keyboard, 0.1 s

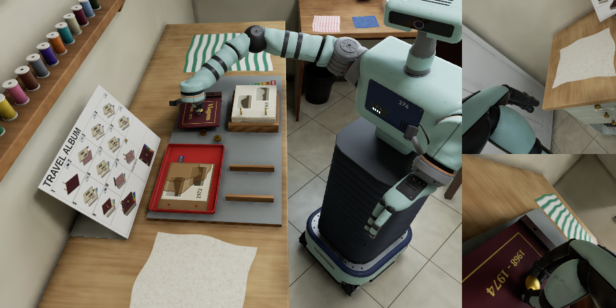R -190 833 971, 0 100 4, 4 -4 100, 16, tips 13 24 105, 20 52 106, 5 53 105. L 261 593 337, 0 100 0, 83 0 56, 81, tips 13 10 103, 18 -89 104, 3 -90 105. Base. Camera 1798, -6 75 66, 100 8 0

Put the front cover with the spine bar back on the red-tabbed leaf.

R> d1 r4 w1 x15
